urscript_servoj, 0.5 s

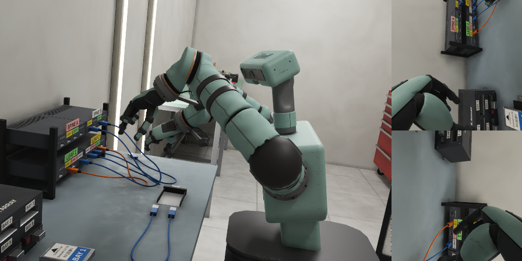R joints 135 25 -82 104 122 -129 113, 439 54 200, 26 -56 -78, 91 42 0, 26, tips 13 12 104, 13 66 105, 6 37 62. L joints 143 108 -89 121 124 -96 28, 447 346 314, 28 41 -87, -82 57 0, 26, tips 13 -13 104, 13 -66 106, 5 -37 63. Torso joints 169. Base. Camera 204 1256 561, 10 -97 -23, -98 -13 11
servoj([2.3531, 0.4345, -1.4359, 1.8231, 2.1220, -2.2437, 1.9660]) # right
rq_move(171) # right
set_thumb([0.013, 0.012, 0.104]) # right
set_index([0.013, 0.066, 0.105]) # right
set_middle([0.006, 0.037, 0.062]) # right
servoj([2.5007, 1.8840, -1.5586, 2.1157, 2.1624, -1.6669, 0.4962]) # left
rq_move(173) # left
set_thumb([0.013, -0.013, 0.104]) # left
set_index([0.013, -0.066, 0.106]) # left
set_middle([0.005, -0.037, 0.063]) # left
set_torso([0.169])
set_base([0.000, 0.000, 0.0000])

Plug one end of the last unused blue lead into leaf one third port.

servoj([2.2886, 0.1737, -1.6278, 1.6497, 2.2062, -2.2479, 2.3503]) # right
rq_move(172) # right
set_middle([0.006, 0.037, 0.063]) # right
servoj([2.5025, 1.8828, -1.5573, 2.1156, 2.1641, -1.6684, 0.4980]) # left
set_index([0.013, -0.066, 0.105]) # left
set_middle([0.005, -0.037, 0.062]) # left
set_base([0.000, 0.000, 0.0001])
